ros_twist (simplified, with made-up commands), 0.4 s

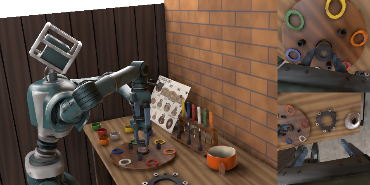R 338 -338 318, -1 0 -100, 0 -100 0, 110. L 424 -52 79, 0 1 -100, 51 -86 -1, 58. Base. Camera -104 -1618 803, 31 91 -27, 94 -34 -8

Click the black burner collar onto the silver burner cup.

right_twist: {linear: {x: 0.000, y: 0.000, z: 0.000}, angular: {x: 0.00, y: 0.00, z: 0.00}}
right_gripper: {position: 0.110}
left_twist: {linear: {x: 0.001, y: 0.000, z: -0.024}, angular: {x: 0.00, y: 0.00, z: 0.00}}
left_gripper: {position: 0.048}
cmd_vel: {linear: {x: 0.000, y: 0.000}, angular: {z: 0.000}}
